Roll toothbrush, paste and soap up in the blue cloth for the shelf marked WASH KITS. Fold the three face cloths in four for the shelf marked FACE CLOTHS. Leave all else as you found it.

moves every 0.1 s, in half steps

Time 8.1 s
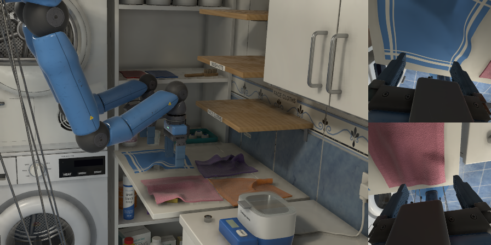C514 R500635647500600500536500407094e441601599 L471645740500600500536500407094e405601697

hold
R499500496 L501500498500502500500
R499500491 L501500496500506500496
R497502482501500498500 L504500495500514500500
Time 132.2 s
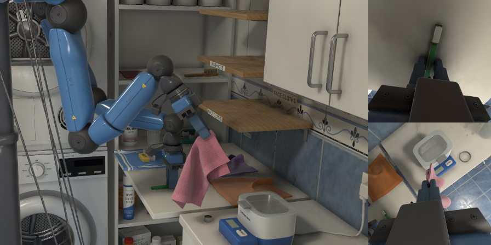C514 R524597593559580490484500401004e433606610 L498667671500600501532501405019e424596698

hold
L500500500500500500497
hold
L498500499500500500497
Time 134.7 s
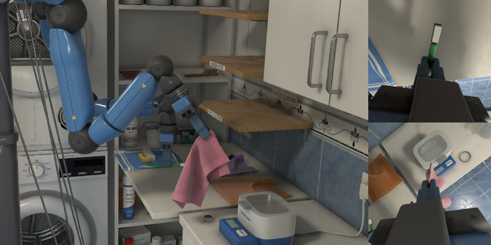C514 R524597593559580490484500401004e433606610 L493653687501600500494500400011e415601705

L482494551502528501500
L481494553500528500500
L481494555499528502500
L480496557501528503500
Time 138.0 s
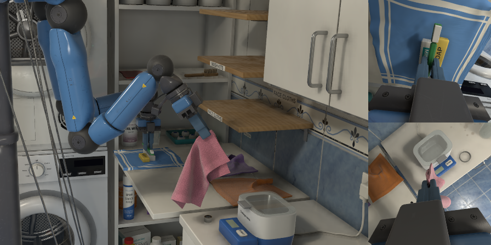C514 R524597593559580490484500401004e433606610 L471658748500600500406500467011e397606718

L491506495
L491506495
L493508496
L497510497497500501500
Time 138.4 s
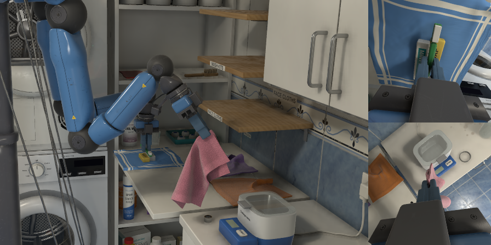C514 R524597593559580490484500401004e433606610 L469659747500600500406501467011e395606718

L497510495
L499510497500500500500
L499510497
hold
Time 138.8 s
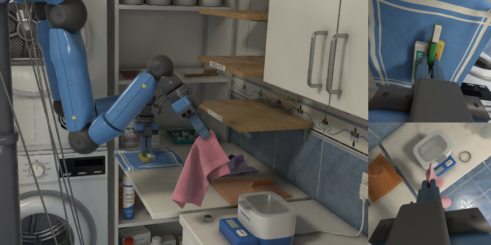C514 R524597593559580490484500401004e433606610 L469662747500600500406500467011e395606717

hold
hold
L500500500500500500513
hold
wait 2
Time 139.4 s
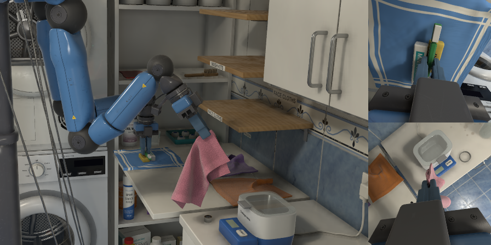C514 R524597593559580490484500401004e433606610 L469662746500600500406500467019e395606717

hold
hold
hold
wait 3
L500486500500500500503
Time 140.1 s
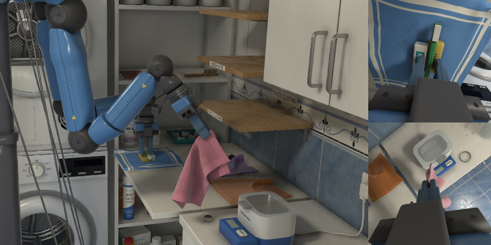C514 R524597593559580490484500401004e433606610 L469662746500600500406500467024e395606717

L499472502500500500507
L499460502500498500500
L497458501500492500511
L495464503500484500500
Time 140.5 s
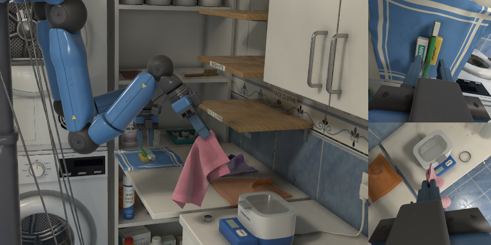C514 R524597593559580490484500401004e433606610 L469653747500600500407500463035e395606718

L492472504500476500504
L488478505500472500500
L486482506499472502503
L485488508499474502500
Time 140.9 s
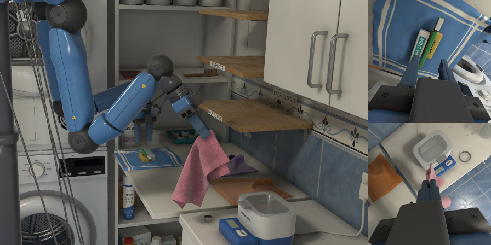C514 R524597593559580490484500401004e433606610 L466648748500600500417500445042e394606718

L485492508500476500500
L486496506500482500500
L491498503500488500500
hold
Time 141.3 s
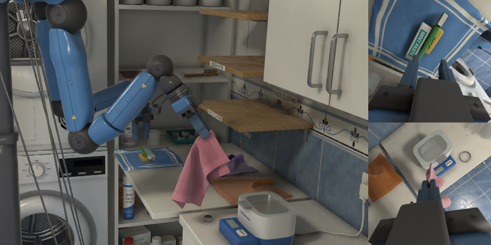C514 R524597593559580490484500401004e433606610 L464648749500600500424500435042e393606717

L499500502
hold
hold
R500500508 L502498501500496500500
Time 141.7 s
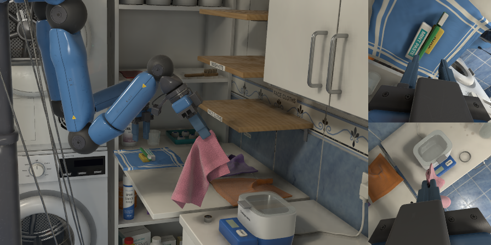C514 R524597594559580490484500401004e433606610 L464648749500600500424500435042e393606717

R499500516500498500500 L504498501500490500500
R499500529500494500500 L505498504500484500500
R500500540500492500500 L508498507500478500500
R500500548502490501500 L510498509500474500500
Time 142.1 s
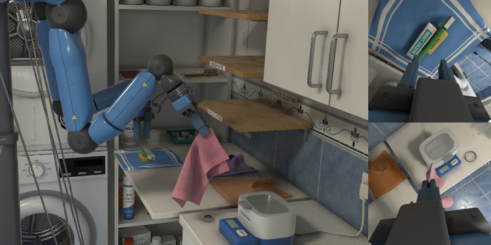C514 R524597601559580493489500401004e432606611 L465647750500600500434500425042e394606718

R498500552502488501500 L510498509500470500503
R496498551500488500500 L510498507500470500500
R496498551500488500500 L510498507500470500500
R494500551500488500500 L510498509500470500500
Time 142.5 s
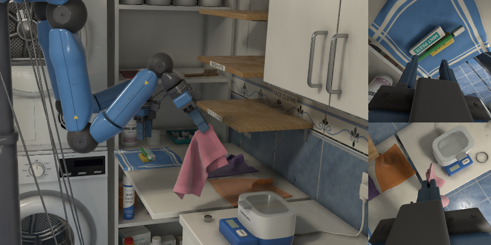C514 R523597612560580499498500400004e432606612 L467647752500600500453500411045e397606719

R493502550502488501500 L510498509500472500500
R493500550502488501500 L510498509500472500500
R491500549500488500500 L510498509500470500500
R489502549500488500500 L510500509500470500500
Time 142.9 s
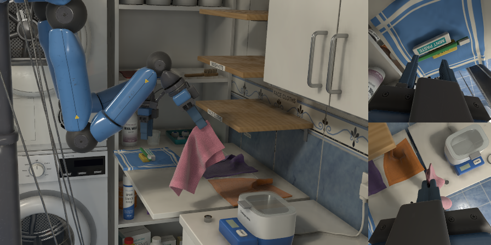C514 R522597623559580504506500400004e431606613 L470647754500600500474500403045e399605721

R487502548499488502500 L510500509500472500500
R485502548501488503500 L509498511500472500500
R484502550501490503500 L509498511500470500500
R481504553499490502500 L510500509500470500500
